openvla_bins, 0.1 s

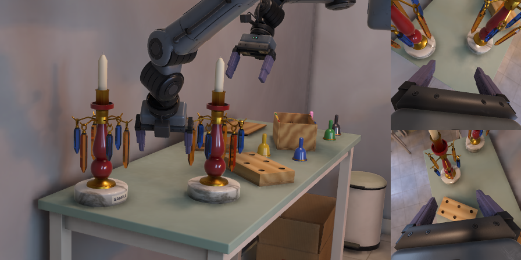R 142 -155 1760, -35 88 -30, -84 -16 52, 94. L -68 33 1416, -1 65 76, 100 6 -4, 94. Base. Camera 518, 4 -98 -22

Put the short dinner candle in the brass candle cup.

done
